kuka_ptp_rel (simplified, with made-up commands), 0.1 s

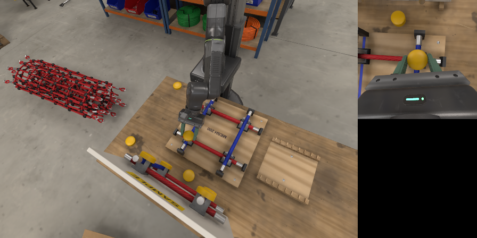R joints -24 34 97 -24 20 35, 617 152 71, 52 8 -85, 16 -99 0, 52. Torso joints 372. Base. Camera 887 381 817, -37 -37 -85, -54 83 -12

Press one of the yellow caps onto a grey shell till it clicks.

GRIP(68.5)
